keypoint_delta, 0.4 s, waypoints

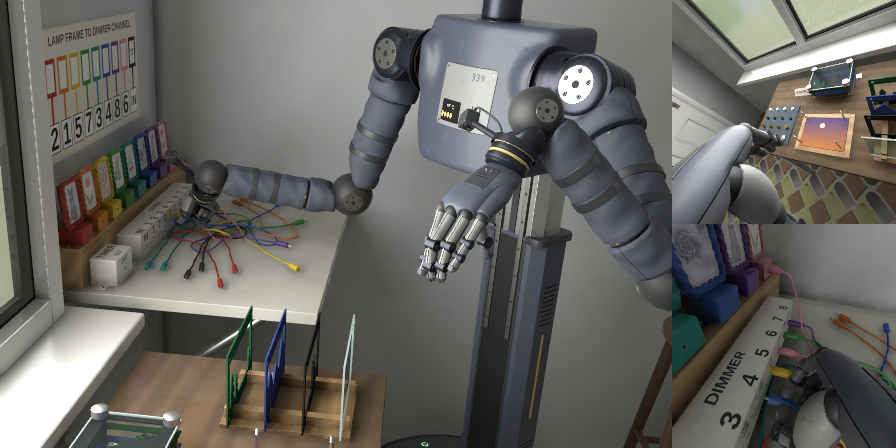R -341 630 1705, -51 85 9, 18 0 98, 0, tips 17 35 106, 19 56 108, 7 45 63, -11 43 56, -22 42 51. L 185 386 952, 0 100 0, 79 0 61, 96, tips 15 12 123, 21 -106 124, 4 -106 125, -13 -107 122, -28 -104 102. Base. Camera 646, 2 34 94, 100 -5 0

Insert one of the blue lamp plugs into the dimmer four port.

R492500498502500510501500501t503518490i504484489m500500500r500500500l500500500 L499500500 B500500500
